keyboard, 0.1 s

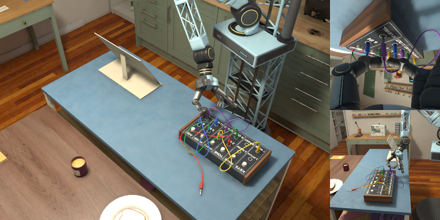R 212 1202 1208, 9 69 -72, 99 -3 10, 11, tips 0 -19 158, 30 125 157, 0 15 161, -30 125 157. Base. Camera 1325, 0 70 71, 100 0 0

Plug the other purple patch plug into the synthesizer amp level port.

> x9 middle 0 -2 0
